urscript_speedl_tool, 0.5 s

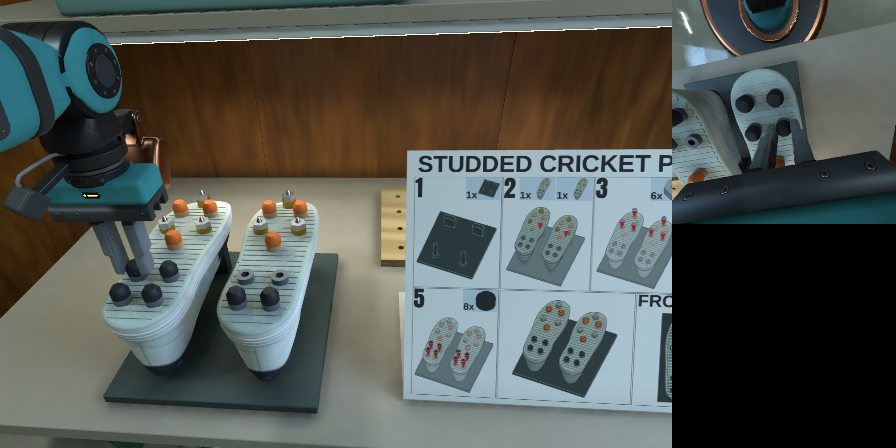R -260 315 409, 0 100 0, -100 0 5, 19. Base. Camera 478, -3 55 83, 100 5 0

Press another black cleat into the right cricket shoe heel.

speedl(in_tool([0.000, 0.000, 0.022, 0.00, 0.00, 0.00]), a=5)
rq_move(235)
set_base([0.000, 0.000, 0.000])
